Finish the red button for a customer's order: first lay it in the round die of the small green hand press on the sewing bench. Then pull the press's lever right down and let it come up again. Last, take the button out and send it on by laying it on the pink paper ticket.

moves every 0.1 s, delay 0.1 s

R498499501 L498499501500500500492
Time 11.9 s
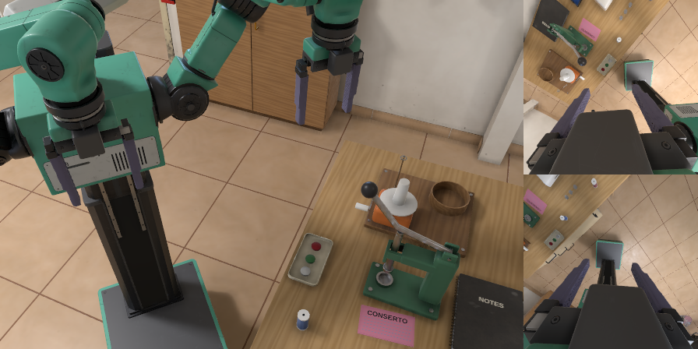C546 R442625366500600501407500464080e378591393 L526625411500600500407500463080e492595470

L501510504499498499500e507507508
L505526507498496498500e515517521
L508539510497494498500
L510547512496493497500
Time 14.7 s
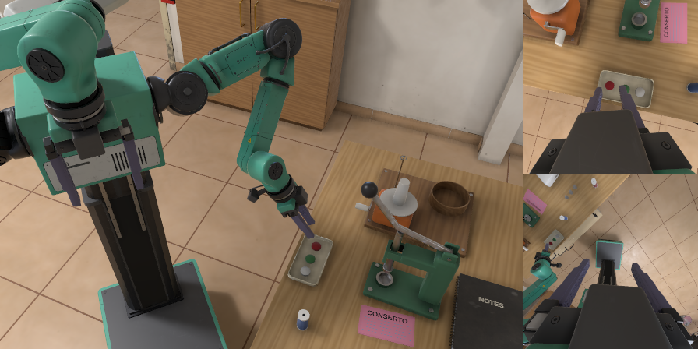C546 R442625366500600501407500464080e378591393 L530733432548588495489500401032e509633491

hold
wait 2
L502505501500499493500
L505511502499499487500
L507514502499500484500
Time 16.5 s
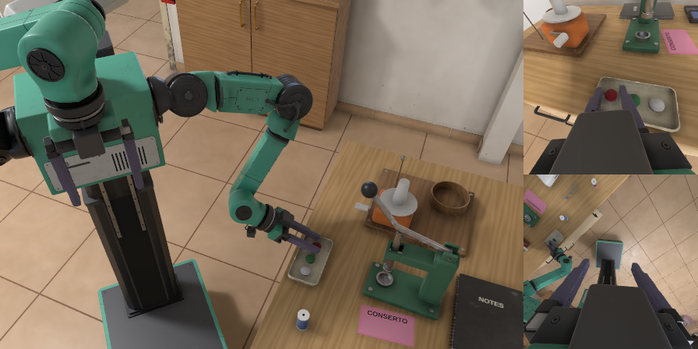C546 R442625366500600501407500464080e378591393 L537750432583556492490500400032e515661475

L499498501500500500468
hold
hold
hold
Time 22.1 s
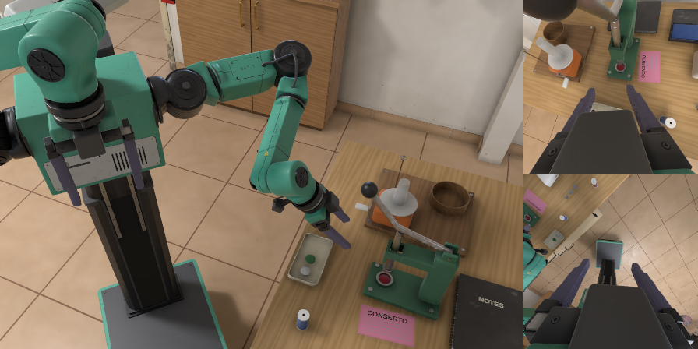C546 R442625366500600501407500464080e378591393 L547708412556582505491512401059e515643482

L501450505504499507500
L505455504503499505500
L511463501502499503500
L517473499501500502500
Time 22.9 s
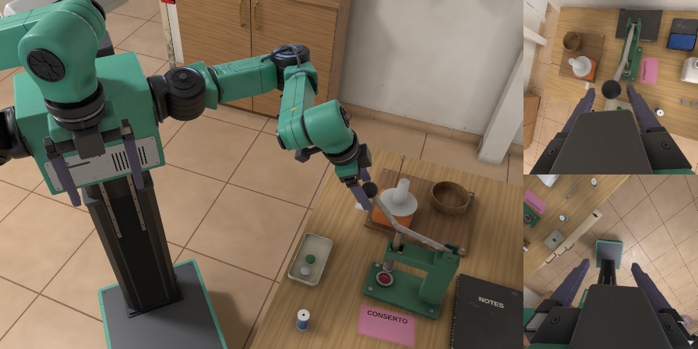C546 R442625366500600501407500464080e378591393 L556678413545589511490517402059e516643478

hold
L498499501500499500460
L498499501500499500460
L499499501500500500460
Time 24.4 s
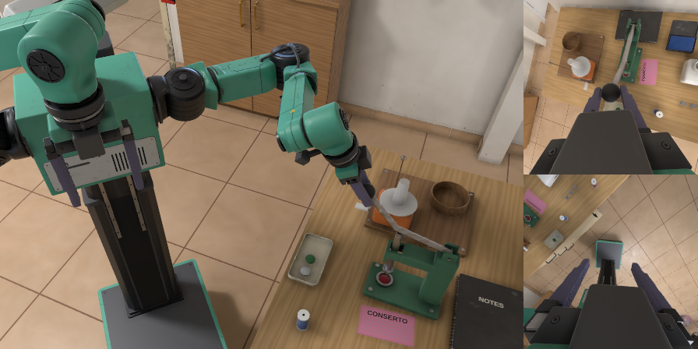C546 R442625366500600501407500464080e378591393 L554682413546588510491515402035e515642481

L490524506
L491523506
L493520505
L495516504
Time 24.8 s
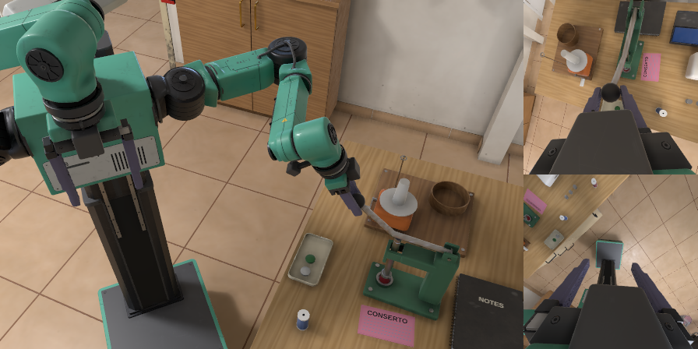C546 R442625366500600501407500464080e378591393 L551690415546588509491515402035e514642483

L496512503
L497510503
L498507503
L498505503
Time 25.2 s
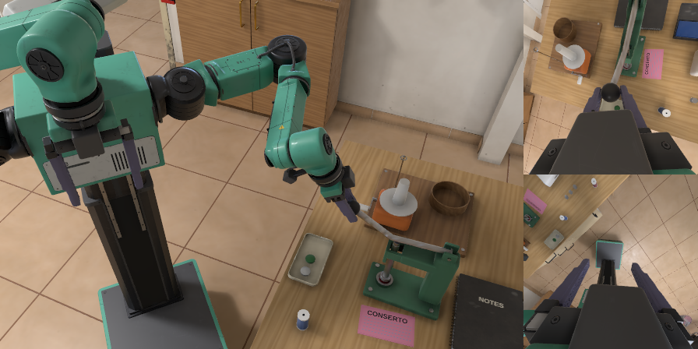C546 R442625366500600501407500464080e378591393 L550696415546589510491515402035e514641484

L498506503
L498507503
L498506502
hold
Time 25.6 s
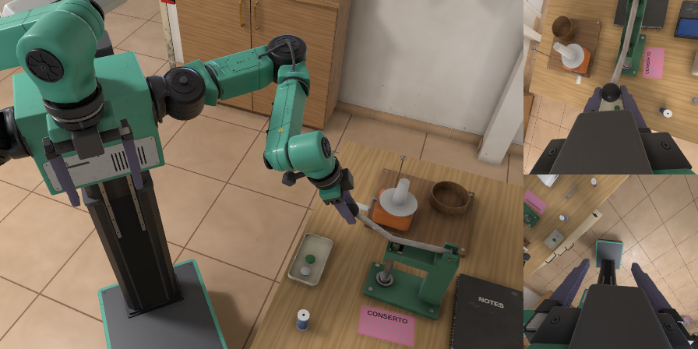C546 R441625366500600501407500464080e378591393 L549698415546588510491515402035e514641484

hold
hold
L500497502
L501488501
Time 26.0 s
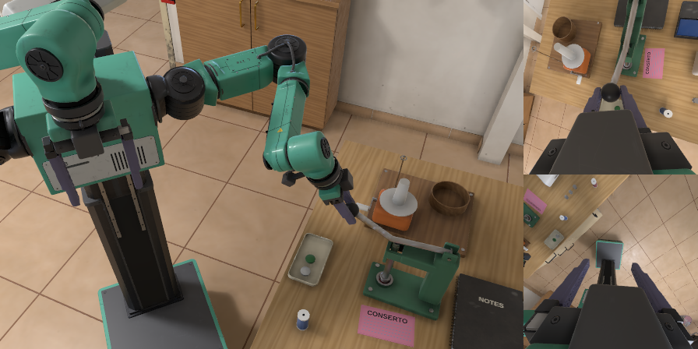C546 R441625366500600501407500464080e378591393 L549698415546588510491516402035e514641484

L503479500
L505475499
L507473499
L508474498
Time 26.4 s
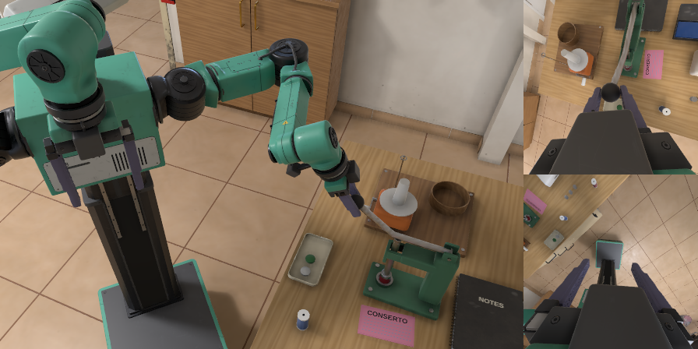C546 R442625365500600501407500464080e378591393 L551689415545589512489519402035e515642482

L508477498
L508480498
L506484499
L504489500498499499521
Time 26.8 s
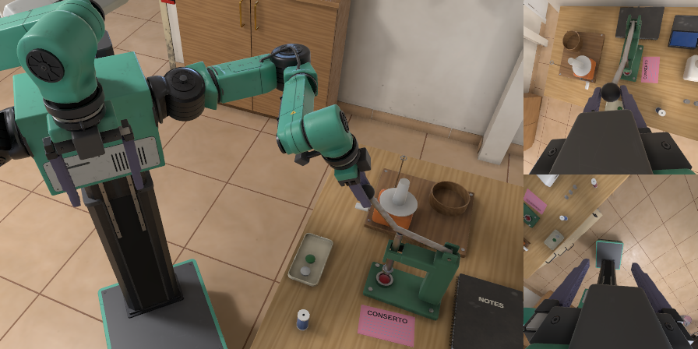C546 R442625365500600501407500464080e378591393 L555679413545589512489519402035e516643478

L502494501
hold
hold
hold
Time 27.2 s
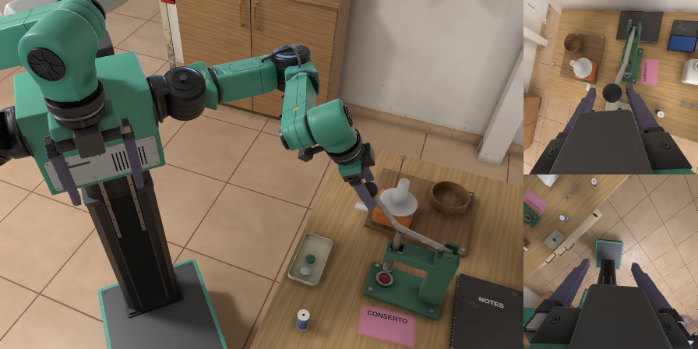C546 R442625366500600500407500464080e378591393 L556678414545589511490517402056e516643478

hold
L498499499
hold
R498499502 L498498501
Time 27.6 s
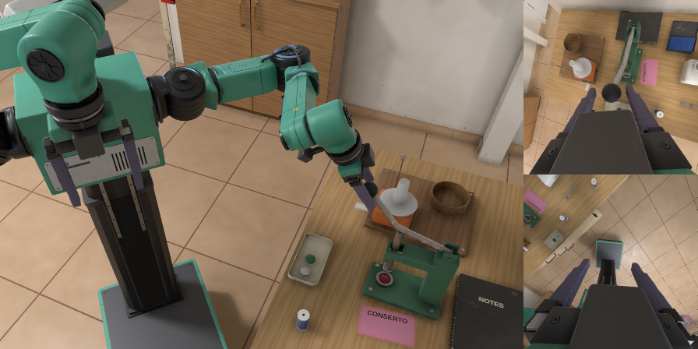C546 R442625365500600501407500464080e378591393 L556678413545589511490517402056e516643478

L498498501
hold
L498499500
hold
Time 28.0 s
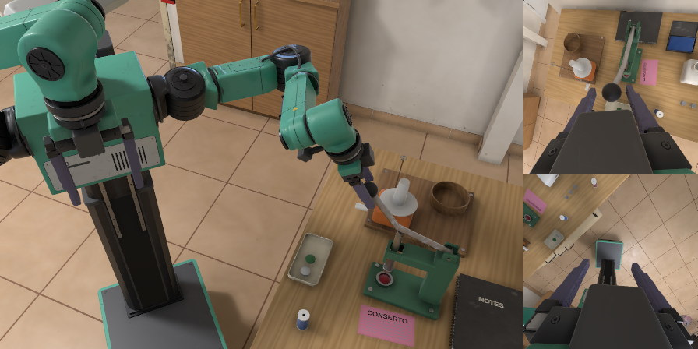C546 R442625366500600501407500464080e378591393 L556678413545589511490517402056e516643478

hold
L484509503
L472521504500500499500
L476534502499500497500
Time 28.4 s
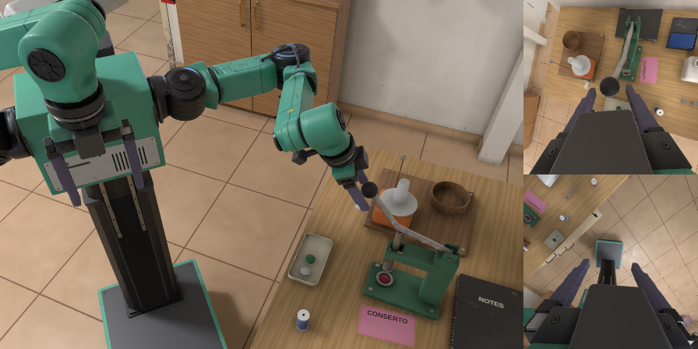C546 R442625366500600501407500464080e378591393 L552681413546588511490517402056e516643479

L485545499498500495488
L492551497497501494500
L498552495496501493500
L505551493495501490500
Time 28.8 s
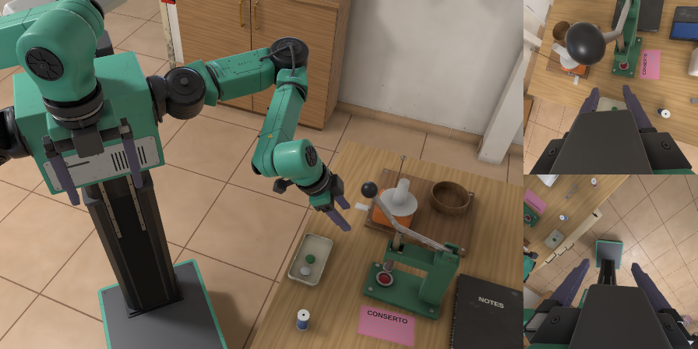C546 R442625366500600501407500464080e378591393 L547705412554584507491514401044e515643481

L509550492494501487488
L512546491493502484500
L516541491492502483500
L519537491492502484500
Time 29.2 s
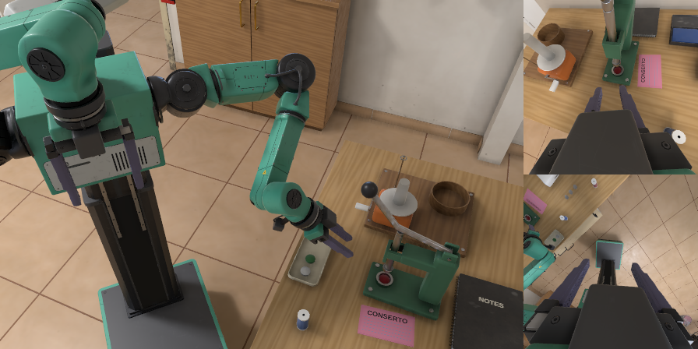C546 R442625366500600501407500464080e378591393 L552726408571570499492507401032e517651475

L521533491493502485500
L524526492495502489500
L526519494497501493500e500513487
L528514496498501496500
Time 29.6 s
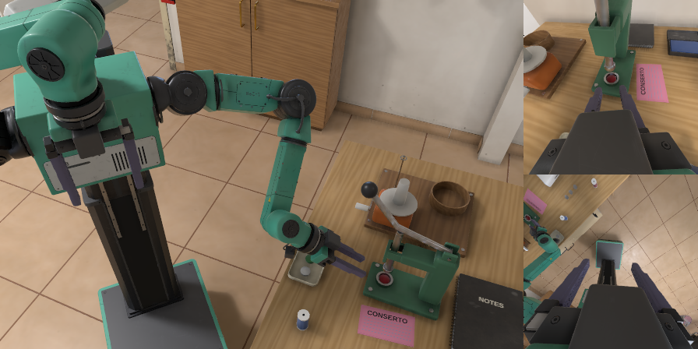C546 R442625366500600501407500464080e378591393 L563739405582557493491501400032e517660468

L529510497
L524507498
L518504499
L509501499
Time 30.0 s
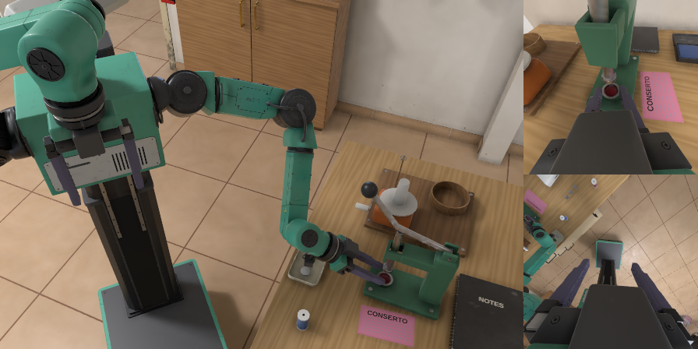C546 R442625366500600501407500464080e378591393 L573743404582556492490500400032e517662466

L502499500
hold
L499498501
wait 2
L500499501
hold
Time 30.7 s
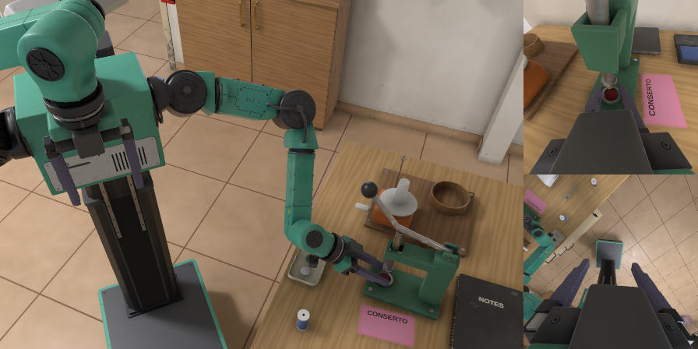C546 R442625366500600501407500464080e378591393 L575743404582556492490500400032e517663465

hold
hold
L499502501
L499506501
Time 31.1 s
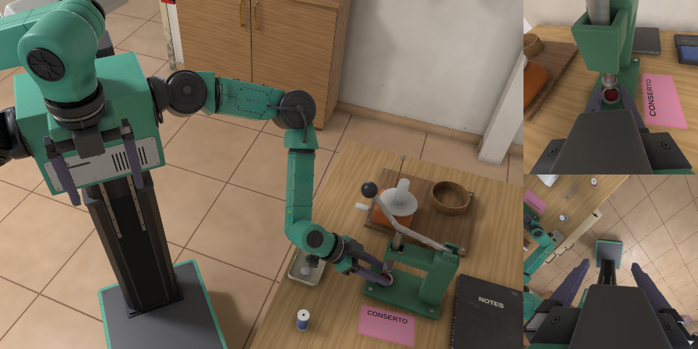C546 R442625366500600501407500464080e378591393 L575743404582556492490500400032e517663465

L499507501
L499506501
L499507501500500501496
hold
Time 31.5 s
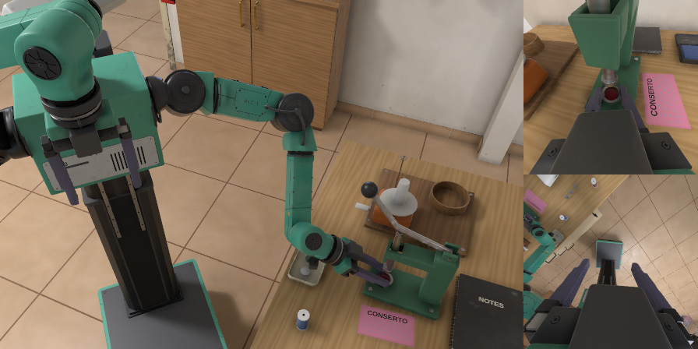C546 R441625366500600501407500464080e378591393 L575744404583555492490500400032e516664464

L499507501500500502496
L499507500500500502496
hold
L498507499500501502496
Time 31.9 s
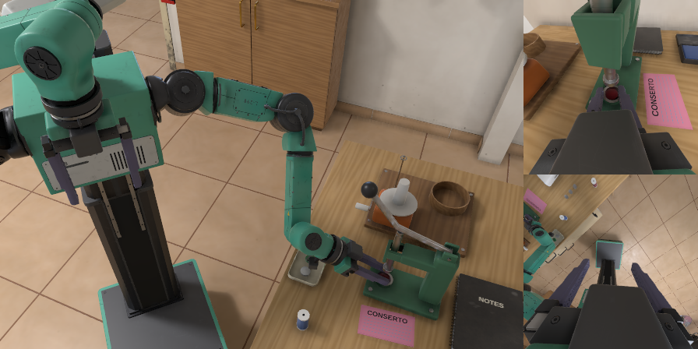C546 R441625366500600500407500464080e378592393 L575744404584554492491500400027e516665464

hold
L499507499499500502496
hold
L499507499500501503496
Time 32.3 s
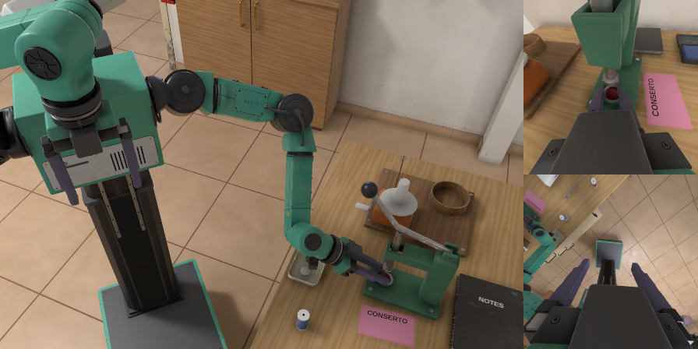C546 R441625366500600501407500464080e378592393 L575744404584554493491500400024e516665464

hold
L499507499
L499507499499500502496
hold
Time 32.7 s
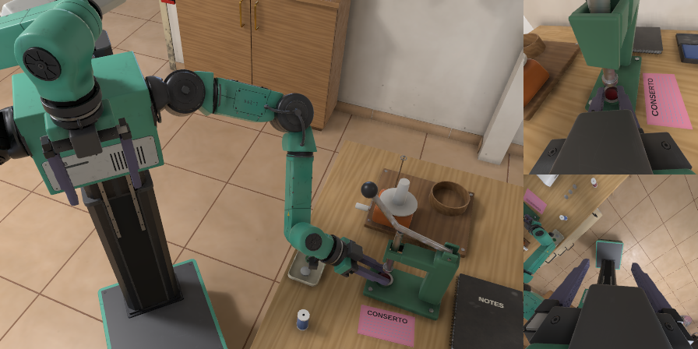C546 R441625366500600501407500464080e378592393 L575744404584554493491501400023e516665464

L498507500499501502505
hold
hold
hold
L498502500
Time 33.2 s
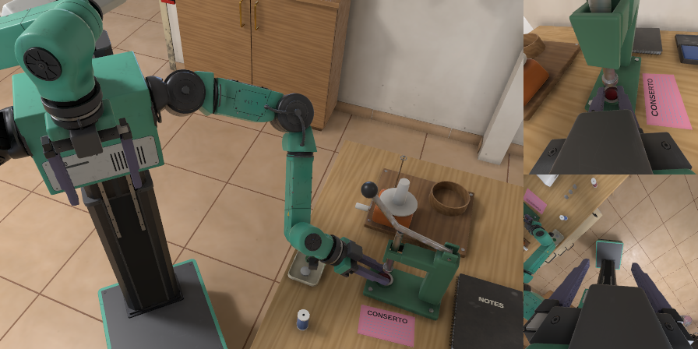C546 R441625366500600501407500464080e378592393 L575744404584554492491500400023e516665464

L498497500
L499493500
L499490500
L498491501
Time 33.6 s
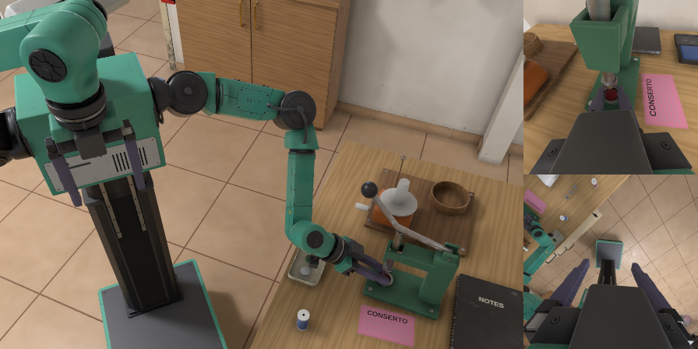C546 R442625366499600501407500464080e378592393 L575743404582556492490500400023e517663466

L497493501
L497495501
L495497500
L486496499
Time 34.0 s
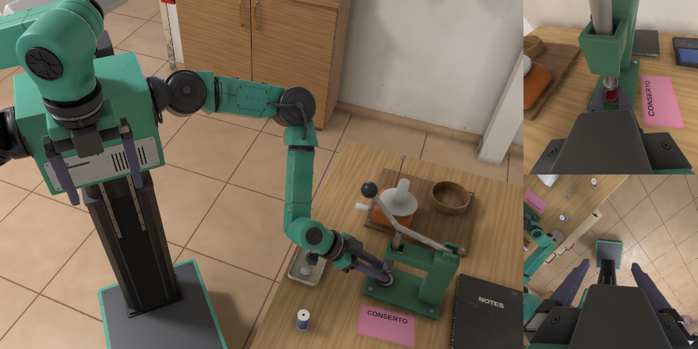C546 R442625366500600501407500464080e378592393 L574741404582556491490499400023e517662467

L477495496500502500500
L480496481500506500500
L489498464500511499500
L498502457500513499500
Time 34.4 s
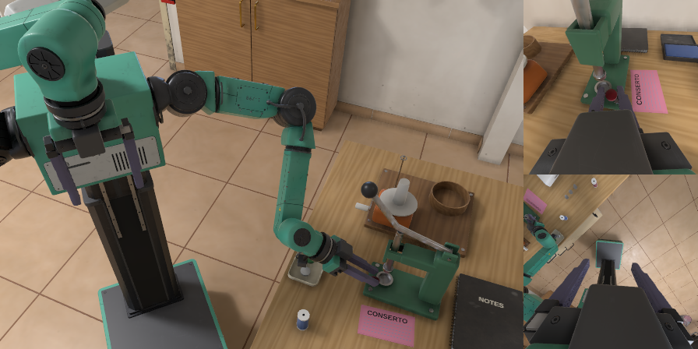C546 R442625366500600501407500464080e378592393 L567740398582556486484500401023e517662466

L503506459500513500500e499508480
L507509464500512500500e498508481
L508511471500510500500
L507510481500508501500
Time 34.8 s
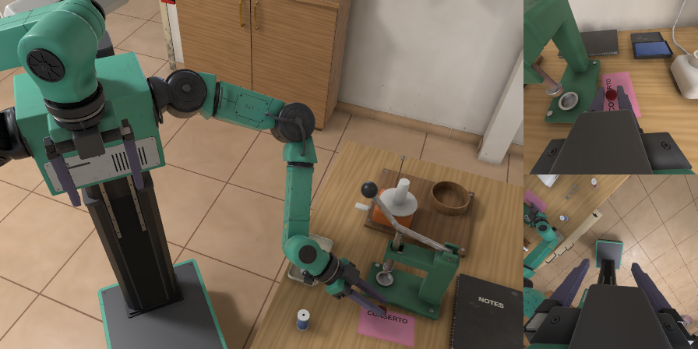C546 R442625366500600501407500464080e378592393 L569743380578556472466500406023e516667458

L505507488500505500500
L502503495499503500500
hold
L499499501500500500500
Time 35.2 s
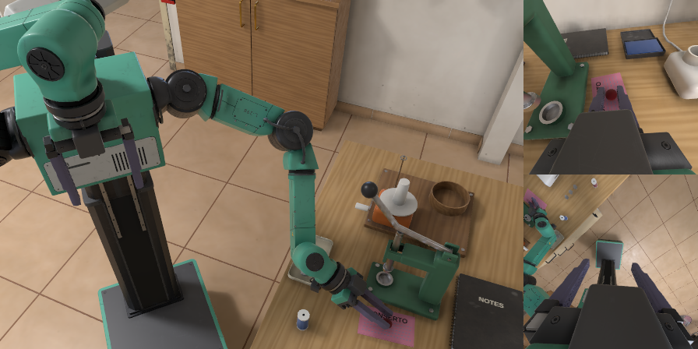C546 R442625366500600501407500464080e378591393 L571746376576556466460500408023e515670454

hold
L499499500
L499502500
L499504500
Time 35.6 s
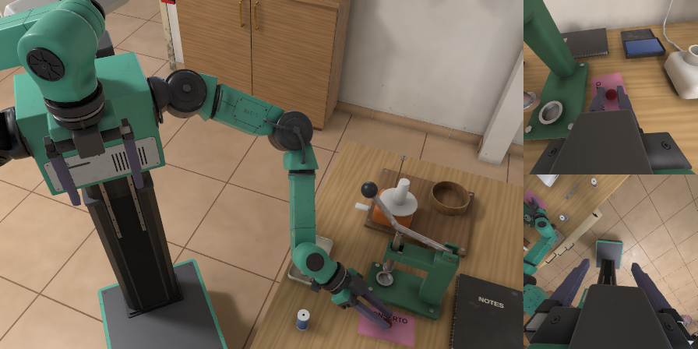C546 R442625366500600501407500464080e378591393 L571747376576556467460500408023e515670454

L499504501
L499503501500500500513
hold
hold
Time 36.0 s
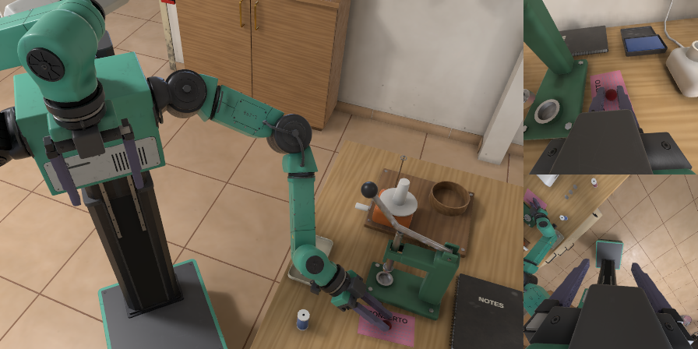C546 R442625366500600501407500464080e378591393 L572749376576556467460500408024e514671453

hold
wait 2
L493487503
L485475506500500500511
L477470510
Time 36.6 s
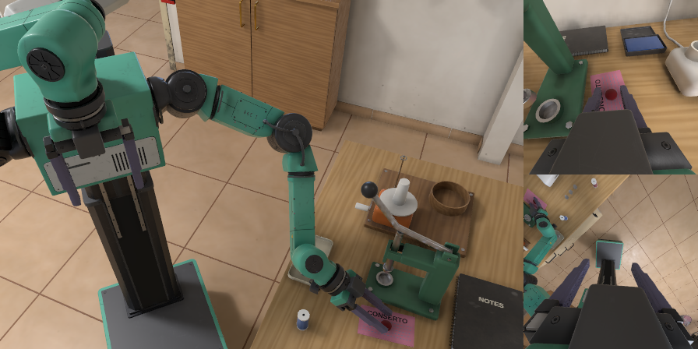C546 R442625366500600501407500464080e378591393 L570745376576556467460500408036e516668457

L471469513500500499526
L470473514
L472478512
L477483509
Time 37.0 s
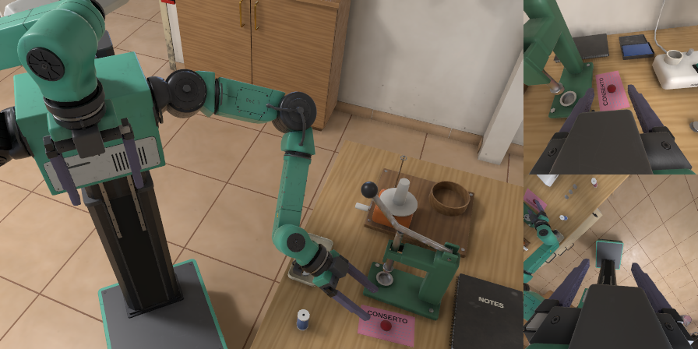C546 R442625366500600501407500464080e378591393 L559735381576556467460500408064e517662464

L483488507
L491494505
hold
L499499501
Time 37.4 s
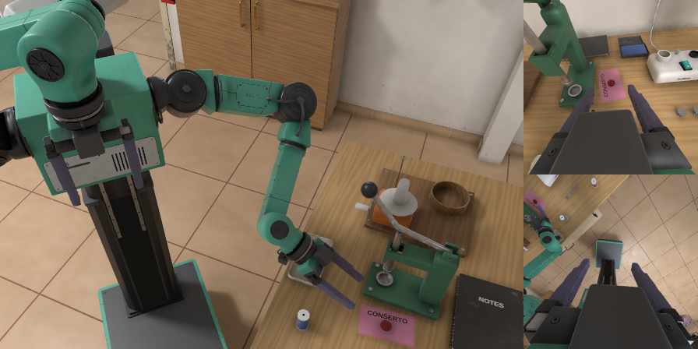C546 R442625366500600501407500464080e378592393 L552729384576556467460500408064e517660467

hold
hold
hold
hold
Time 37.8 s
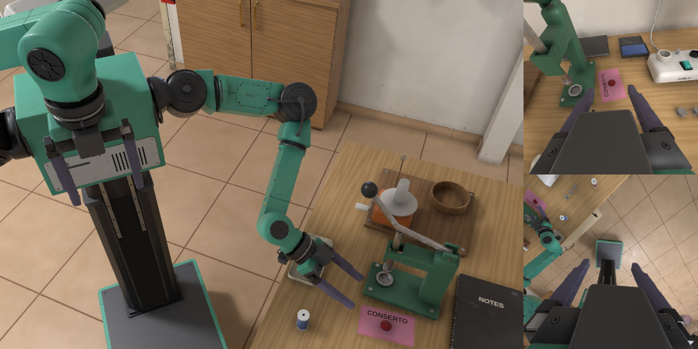C546 R442625366500600501407500464080e378592393 L552729384576556467460500408064e517660467

hold
hold
hold
hold
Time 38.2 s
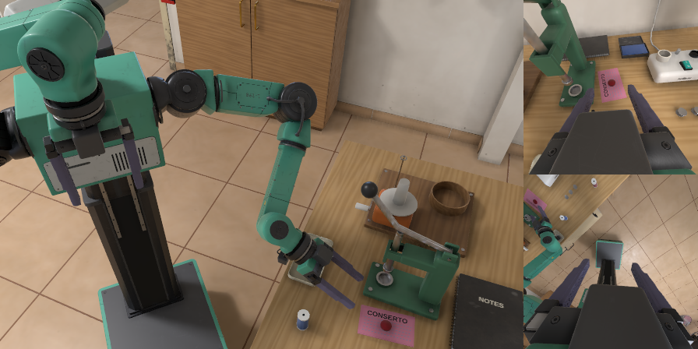C546 R442625366500600501407500464080e378592393 L552729384576556467460500408064e517660467

done
